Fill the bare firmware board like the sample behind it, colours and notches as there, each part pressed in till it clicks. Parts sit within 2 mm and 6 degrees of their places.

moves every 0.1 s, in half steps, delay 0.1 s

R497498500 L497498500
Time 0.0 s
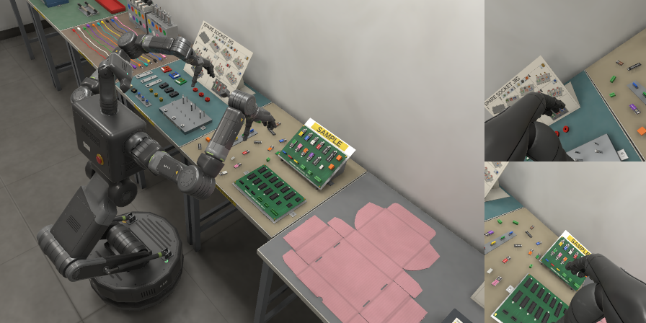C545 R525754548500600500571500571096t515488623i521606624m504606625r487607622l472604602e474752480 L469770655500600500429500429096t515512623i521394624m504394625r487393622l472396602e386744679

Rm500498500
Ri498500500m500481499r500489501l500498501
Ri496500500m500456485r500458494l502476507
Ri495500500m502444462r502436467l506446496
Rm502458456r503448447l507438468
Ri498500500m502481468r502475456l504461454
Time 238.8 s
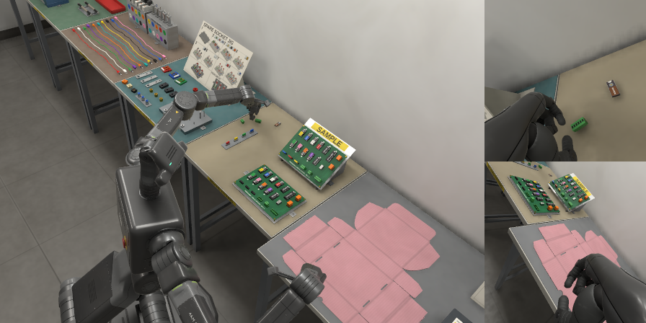C545 R560797412500600500541500591005t518532607i518561608m507544575r490540566l479539559e498784349 L532825660500600500459500409008t517470607i518436608m507457574r490459566l479461560e452767600

hold
hold
hold
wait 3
L512510496
L523524494
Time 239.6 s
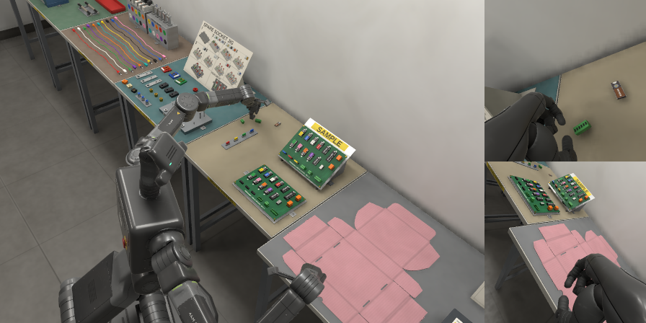C545 R560797412500600500541500591005t518532607i518561608m507544575r490540566l479539559e498784349 L532826661500600500460500409008t517470607i518436608m507457574r490459566l479461560e454768599

L525532495
L514530499
L504520499
L499510498
hold
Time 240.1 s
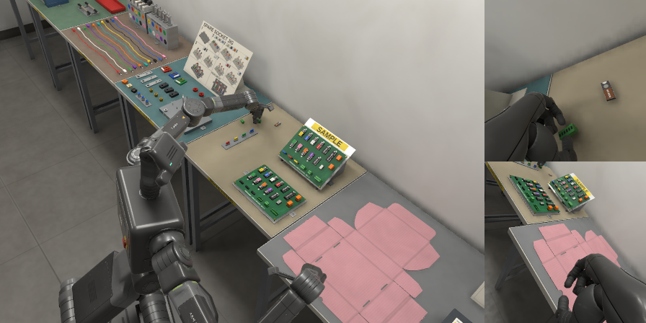C545 R561797412500600500541500591005t518532607i518561608m507544575r490540566l479539559e498784349 L537833660500600500459500409008t517470607i518436608m507457574r490459566l479461560e460773597

hold
hold
Lt500495500i500505500
hold
Li500505500
Li501505500
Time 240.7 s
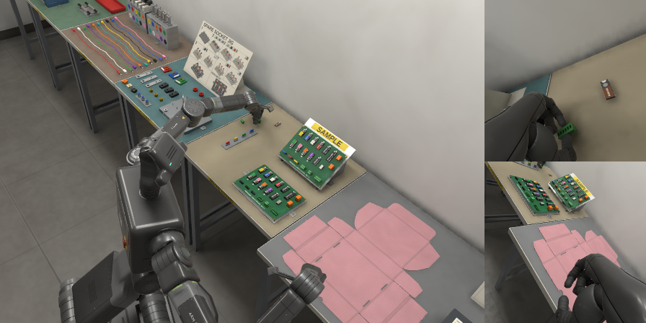C545 R560797412500600500541500591005t518532607i518561608m507544575r490540566l479539559e498784349 L537833660500600500459500409003t517467607i518439608m507457574r490459566l479461560e460773597

Lt500501499i500502499
Lt501498497i501504497m500499498r500500497l500499498
Lt501494495i501507495m500500497l501500497
Lt501493496m500500497r500500497l501499497
Lt501492497i502508497m500500497r500500497l501499497
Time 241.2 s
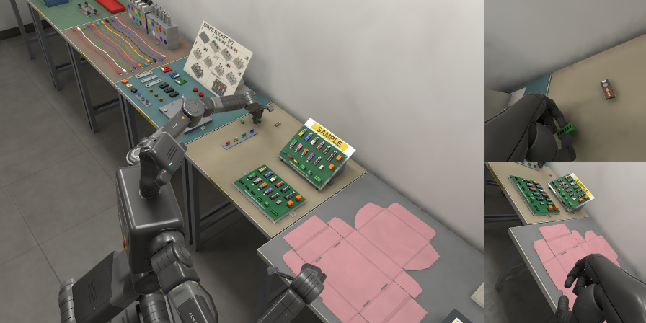C545 R560797412500600500541500591005t518532607i518561608m507544575r490540566l479539559e498784349 L537833660500600500459500409002t518466605i518442607m507457572r490459564l479461557e460773597

Lm500500497r500500497
Lm500500497l500500498
Lm500500497r500500497l500500498
hold
Li500508495m500500497r500499497l500499498
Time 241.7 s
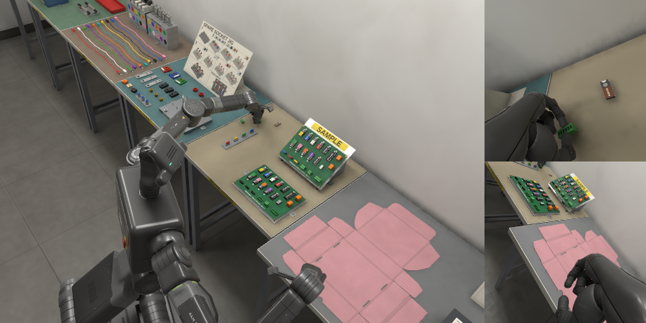C545 R560797412500600500541500591005t518532607i518561608m507544575r490540566l479539559e498784349 L537833660500600500459500409001t518466606i520443608m507457567r490460560l479460554e460773597

L498490501
L499482498
L499462493t501491496m500499498r500499498l500499498
L499448480500502500500
L501446445500506500500e466450512
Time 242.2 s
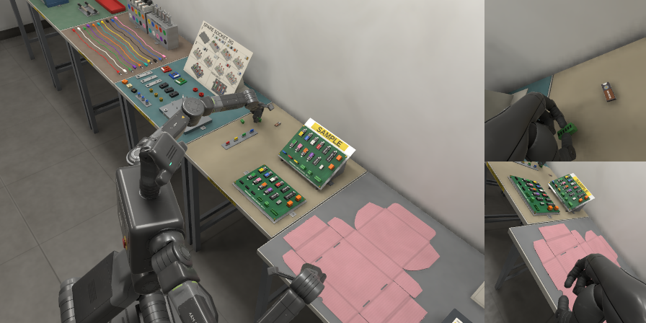C545 R560797412500600500541500591005t518532607i518561608m507544575r490540566l479539559e498784349 L537830660500600500459500409002t518466606i518443608m507456564r490458557l478459552e459771597

L504460407500508500500
L505476380500510500500
L508490370498512501500
L508498364498512501500e484476503
L508500367498512501500e496476495
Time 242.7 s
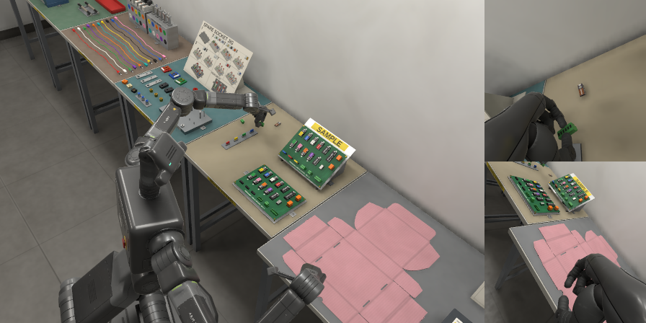C545 R560797412500600500541500591005t518532607i518561608m507544575r490540566l479539559e498784349 L538822637500600500453501412002t518466606i518443608m507456563r490458556l478458551e449761600

Re501502502 L508498367500512500500e506476488
L508500367498512501500e514482489
L510498366498512501500e521484485
L509496369499512498500e530482480
L507498366499512498500e537480475
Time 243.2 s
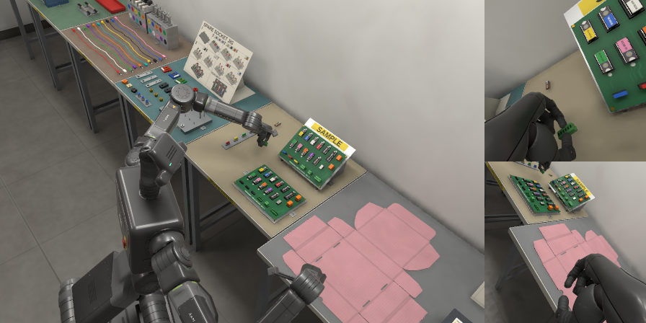C545 R560797412500600500541500591005t518532607i518561608m507544575r490540566l479539559e498785349 L541822603500600501444500417002t518466606i518443608m507456563r490458556l478458551e451755598

L508496367498512501500e543480470
L508498370498512501500e552488466
L508500370498512501500e554484459
L507498368500512500500
L505500370500512500500
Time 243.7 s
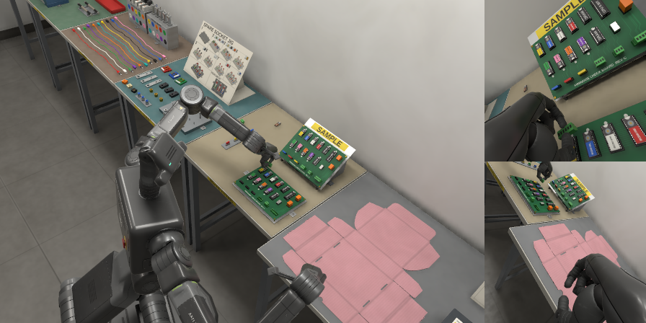C545 R560797412500600500541500591005t518532607i518561608m507544575r490540566l479539559e498785349 L544822565500600500435500424002t518466606i518443608m507456563r490458556l478458551e466750587

L508496367497512500500e562488440
L507498368497512500500
L508496370500512500500
L507500376500512500500e558498425
L508500386498512501500e550498426
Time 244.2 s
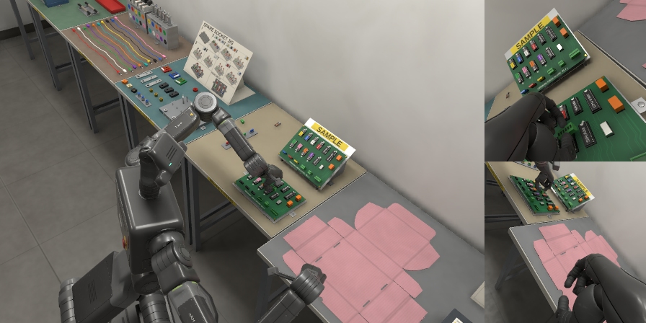C545 R560797412500600500541500591005t518532607i518561608m507544575r490540566l479539559e498784349 L547822535500600500428500431002t518466606i518443608m507456563r490458556l478458551e478748574

L504502404497510500500e539500437
L501510432499506498500
L500514462
L497516484500502500500
hold
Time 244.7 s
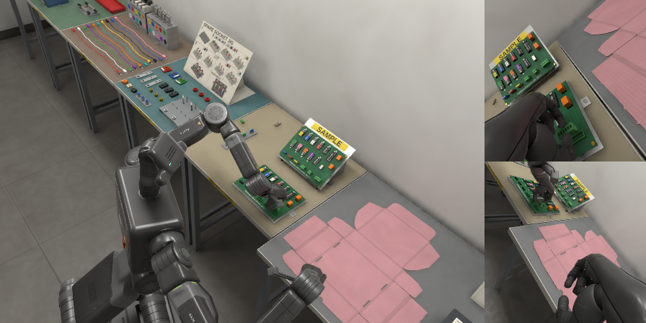C545 R560797412500600500541500591005t518532607i518561608m507544575r490540566l479539559e498784349 L549824513500600500423500436002t518466606i518443608m507456563r490458556l478458551e488749560

hold
hold
Lt500492496m500499499r500499499
hold
hold
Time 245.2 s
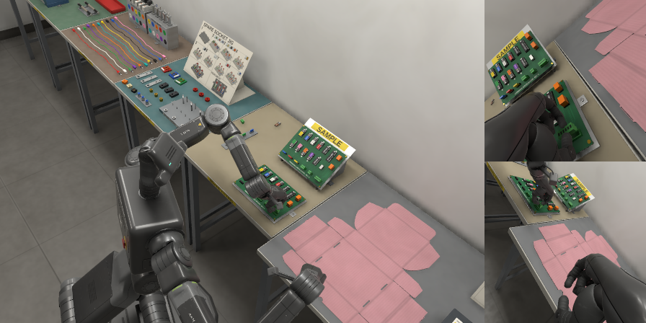C545 R560797412500600500541500591005t518532607i518561608m507544575r490540566l479539559e498784349 L549825513500600500423500436002t518466606i518443608m507455563r490457556l478458551e488750560

hold
L498496504
hold
hold
L497498500
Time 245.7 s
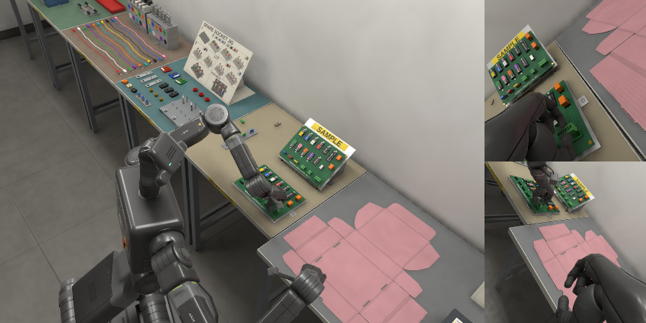C545 R560797412500600500541500591005t518532607i518561608m507544575r490540566l479539559e498784349 L549825513500600500423500436002t518466606i518443608m507455562r490457556l478458551e488750560

hold
L496502501
L491506502
L491508502
L493506501
L497508500
L498510501
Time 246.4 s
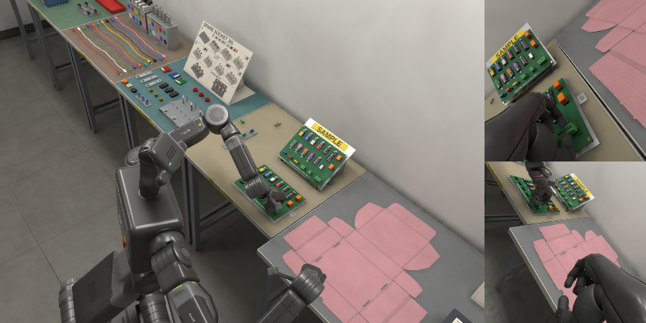C545 R560797412500600500541500591005t518532607i518561608m507544575r490540566l479539559e498784349 L548826513500600500423500436002t518466606i518443608m507455562r490457556l478458551e488750560

L498510501
hold
hold
hold
Lt500496499i501505498
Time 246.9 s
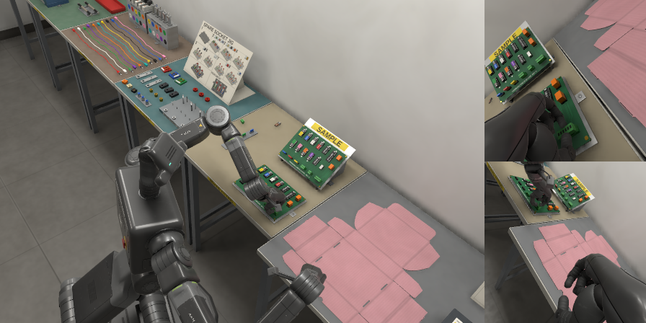C545 R560797412500600500541500591005t518532607i518561608m507544575r490540566l479539559e498784349 L548828513500600500423500436002t518466606i518442608m507455562r490457556l478458551e489752560

Lt500501500i500501500
Li500499500
Lt500502500i500498500
Lt500502500i500497500
hold
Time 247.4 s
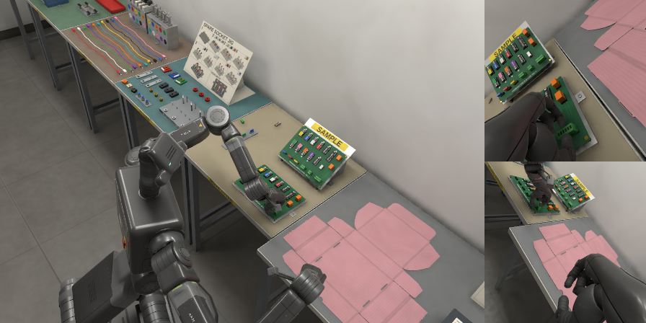C545 R560797412500600500541500591005t518532607i518561608m507544575r490540566l479539559e498784349 L548828513500600500423500436005t517468606i518441608m507455562r490457556l478458551e489752560

Lm500500501r500500501
Lt500499500i499498500m500501505r500501502l500501501
L497492503m500502507r500502506l501502505
L497480503m500502507r500501504l500501504
L498476501i500502499m499501508r500501508l501502507
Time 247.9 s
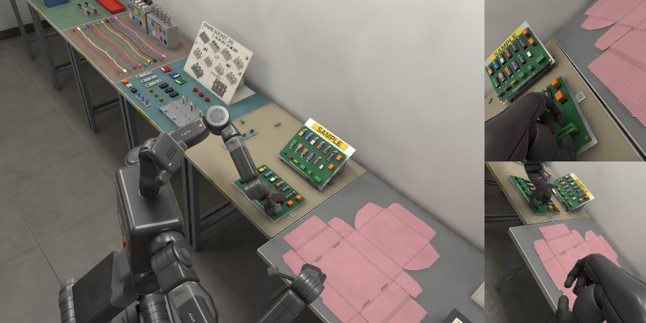C545 R560797412500600500541500591005t518532607i518561608m507544575r490540566l479539559e498784349 L548828513500600500423500436006t517468606i518438608m507456568r490459559l478460553e489751560

L497484500t500496498i501505498m499500504r500501504l501501504
L496494501t500495500i501505500m500499503r500501505l501501504
L493498501i501505500
L493496501i500504501
L492496499i500505500m500500501
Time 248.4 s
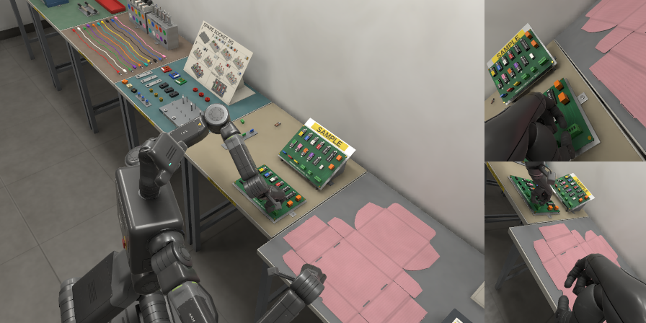C545 R560797412500600500541500591005t518532607i518561608m507544575r490540566l479539559e498784349 L547825513500600500423500436000t518463606i519443608m507456574r490460566l479461559e488750561

L494500499t500499500i500505500
L496504501t500498500
L496512501t500496500
L496520501t500496500
L497524500t500495500e508508494
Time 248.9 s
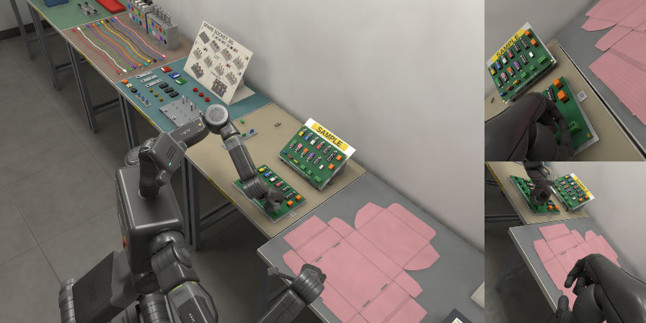C545 R560797412500600500541500591005t518532607i518561608m507544575r490540566l479539559e498784349 L547827513501600500423501436000t517460606i519449607m507457574r490460566l479461559e488751561

L497532500t500498498i500502499r500500499
L497536500t501496497i501505498m500500497r500500497l500499498
Lt501493496i501508497l501500497
Lm500500497r500500497l501500497
Lt501493498m500500497r500500497l501500497
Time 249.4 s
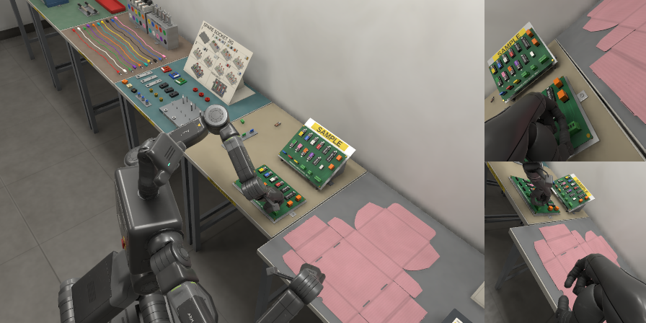C545 R560797412500600500541500591005t518532607i518561608m507544575r490540566l479539559e498784349 L547828513502600500423502436000t518460604i521449604m507456572r490460564l479461557e489751560

Lm500500497r500500497
L497526497
L497508497t500497500i498503501m500501500r499500500
L496488498t500503502i497496503m500500503r500500502l500500502
L494480515t500507502i497490503m500500505
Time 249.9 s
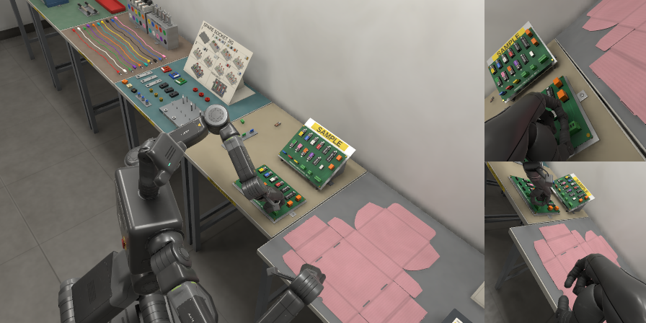C545 R560797412500600500541500591005t518532607i518561608m507544575r490540566l479539559e498785349 L547827512501600500423500436000t517461605i520449606m507457570r490460561l479461555e488751561

L489480540t500507502i498490502r500500502
L481486575500502500500t500505501r500500502l500500502e461488557
L475494603i499497500r500500502e445488575
L472496621500504500500t500503500i499496500r500500502l500500502e431494587
L471498626500504500500t500503500l500500502e421502590
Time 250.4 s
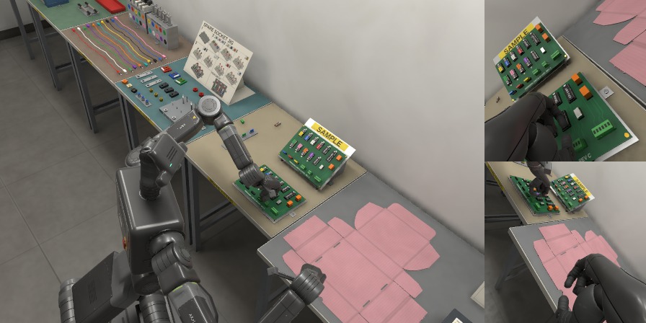C545 R560797412500600500541500591005t518532607i518561608m507544575r490540566l479539559e498785349 L543824529500600500422500437004t518467606i518439608m507457574r490460564l479461558e481748571

L471498632500504500500r500500501e413506586
L471500629500504500500
L471498632500504500500
L471498632500504500500e405518561
L471498632500504500500e407516550
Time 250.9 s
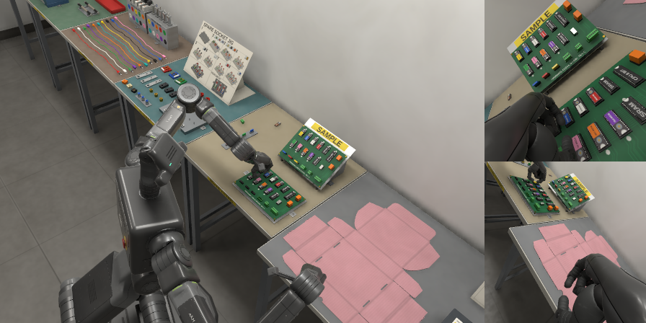C545 R560797412500600500541500591005t518532607i518561608m507544575r490540566l479539559e498784349 L535824562500600500420500440009t518470606i518436608m507457574r490460566l479461560e458751593

L471498629500504500500e407532547
L469500630e413550542
L469500633502504499500e418546533
L471500632e430530521
L471498632500504500500e439520514
